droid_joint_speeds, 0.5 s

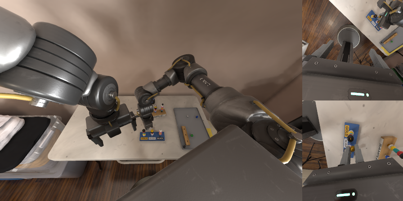R joints 86 23 -117 109 -64 -12 -89, 440 -173 142, 0 0 -100, 99 -11 0, 14. L joints 144 -6 -114 126 -35 27 -136, 317 -9 430, 0 0 -100, 0 -100 0, 110. Torso joints 824. Base. Camera 121 -36 780, 60 -32 -73, -47 -88 0

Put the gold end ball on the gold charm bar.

[-0.01, -0.08, 0.02, -0.04, -0.01, 0.01, -0.03, 1.00, 0.00, 0.01, 0.00, 0.00, 0.00, 0.00, 0.00, 0.00, 0.000, 0.000, 0.000, 0.000]
